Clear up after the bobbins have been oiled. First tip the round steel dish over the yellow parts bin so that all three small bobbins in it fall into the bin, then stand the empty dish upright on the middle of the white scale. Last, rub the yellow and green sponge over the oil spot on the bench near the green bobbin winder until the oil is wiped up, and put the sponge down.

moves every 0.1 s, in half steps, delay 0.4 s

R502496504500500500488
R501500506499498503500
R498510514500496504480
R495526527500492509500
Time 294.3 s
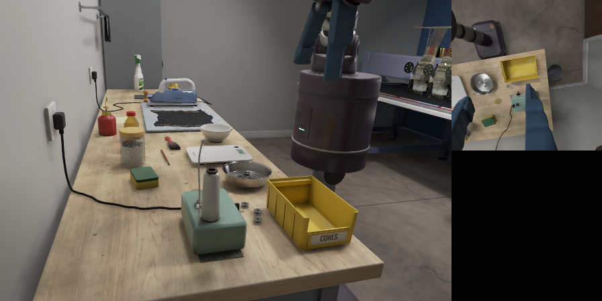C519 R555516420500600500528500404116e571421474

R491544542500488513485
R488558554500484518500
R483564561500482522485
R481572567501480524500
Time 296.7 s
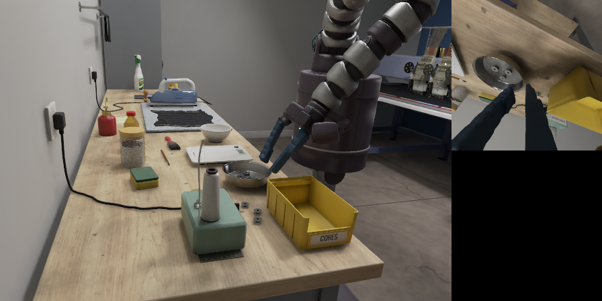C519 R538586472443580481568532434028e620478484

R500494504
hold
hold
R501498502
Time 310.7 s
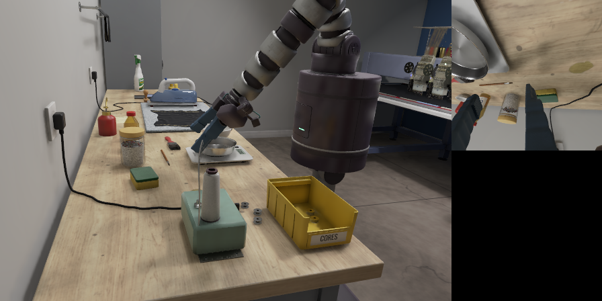C519 R480583497441580501523518404106e562472488

R443508432483482506500e420522527
R451510444485486505500e424522526
R464508462488490503500
R478504477492492502500
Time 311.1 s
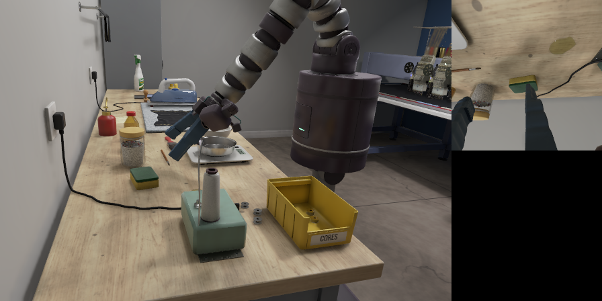C519 R465583479438576481537507407116e547472492

R490500489
R497500499496498502500
hold
hold
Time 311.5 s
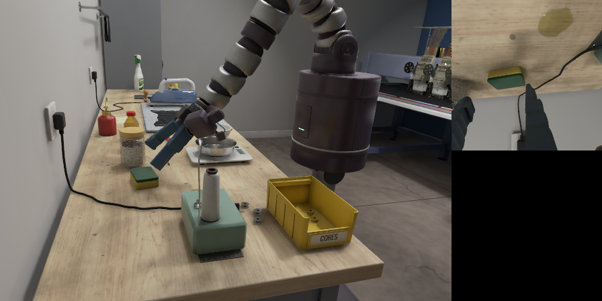C519 R455585468438573470544501410116e535476496

R501502502
R497510499
R490520498
R488528497
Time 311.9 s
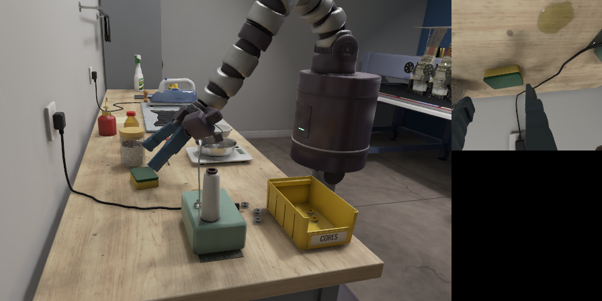C519 R454585467438572468546500411116e532477498

R486530498
R484528499
R487524500
R493520503500498500500
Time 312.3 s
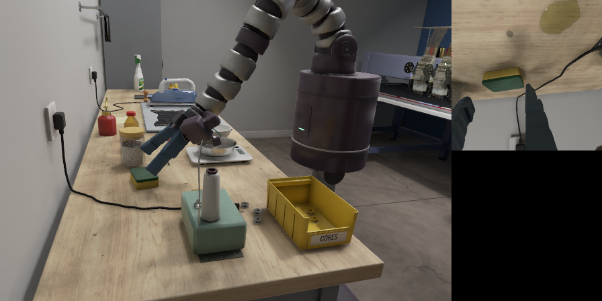C519 R453589467438572469545500411116e530480499

R495510504
R495504504
R499500503
hold
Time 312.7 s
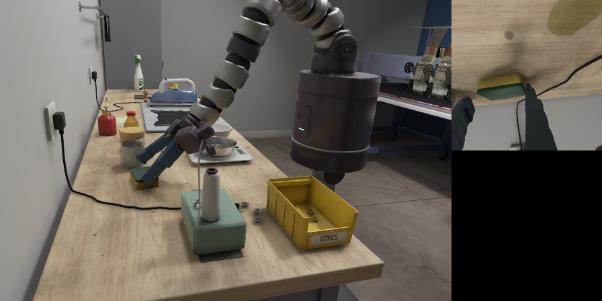C519 R449596466438572469545500411116e522485501

hold
R503496501499500498460
hold
hold
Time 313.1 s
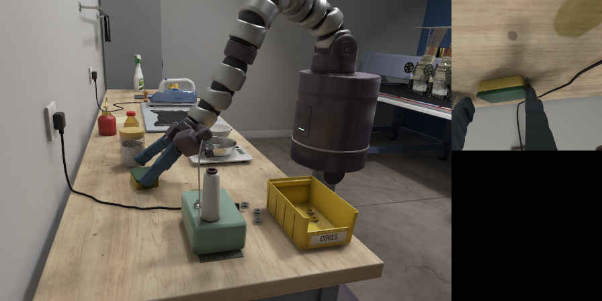C519 R448597466438572468546500411116e520487502

hold
R503498501
hold
R503498501498500501500
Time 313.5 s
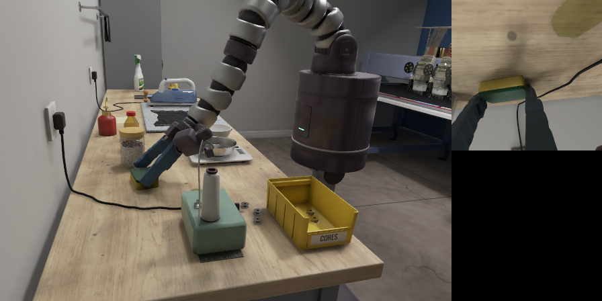C519 R448597466439572468546500411085e520487502

hold
hold
hold
R504492498
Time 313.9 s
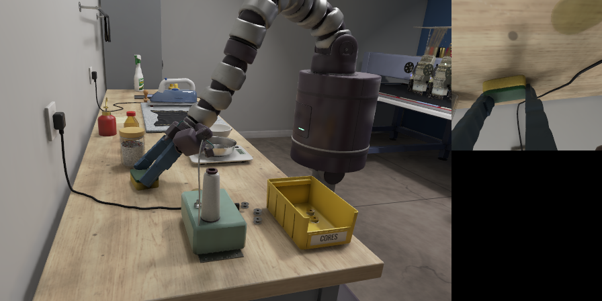C519 R448597467438572468546500411077e520487502

R511484495
R523474489
R536466483
R554470474
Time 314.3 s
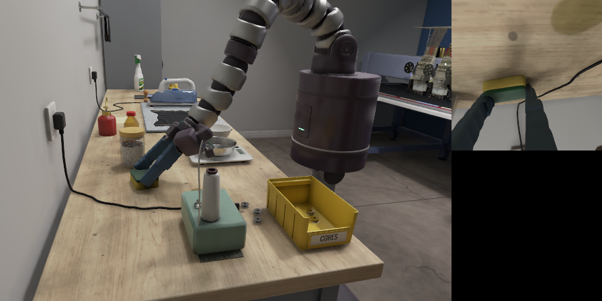C519 R448597467438572468546500411077e520487502

R570480466
R582488458
R587496454
R578508460e561502446
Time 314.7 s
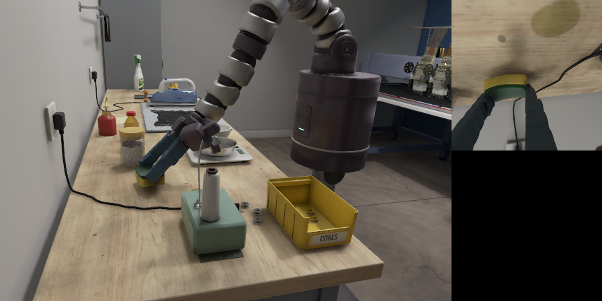C519 R454592463439572467546499411077e527483499

R569516469e544508452
R549522481
R528520489
R517518494
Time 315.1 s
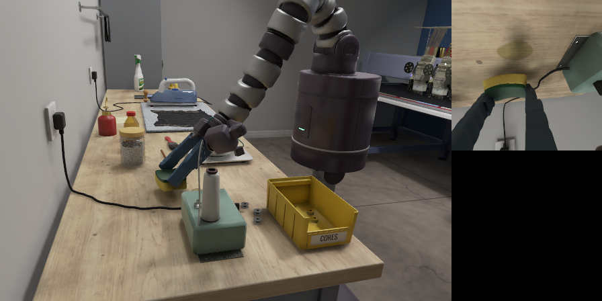C519 R472591453439572467546499411077e545482488

R510512497
R506506499
hold
hold
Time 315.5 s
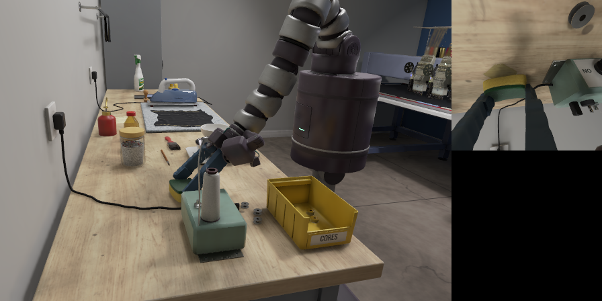C519 R481597449438572468546500411077e552485481

R514500506
R527500514
R543500524
R553500532e558504492
